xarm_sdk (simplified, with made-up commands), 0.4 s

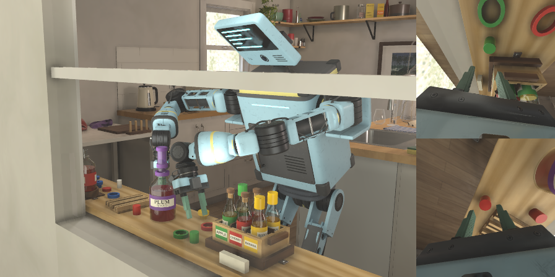R 325 -426 74, 0 0 -100, 77 64 0, 48. L 507 -20 107, 8 40 -91, -97 22 1, 48. Base. Camera 1441 967 599, -70 -70 -18, -71 71 0
right.set_servo_cartesian([324.5, -426.2, 74.3, -179.9, 0.0, 129.5])
right.set_gripper_position(370)
left.set_servo_cartesian([506.9, -19.5, 106.6, 179.5, 23.9, -103.1])
left.set_gripper_position(369)
base.move(0.0, 0.0, 0.0)

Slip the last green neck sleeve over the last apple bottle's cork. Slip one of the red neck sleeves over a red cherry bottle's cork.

right.set_servo_cartesian([324.4, -425.4, 74.8, -179.9, 0.1, 129.5])
left.set_servo_cartesian([500.2, -36.7, 74.0, 180.0, 24.1, -100.4])
base.move(0.0, -0.1, 0.0)
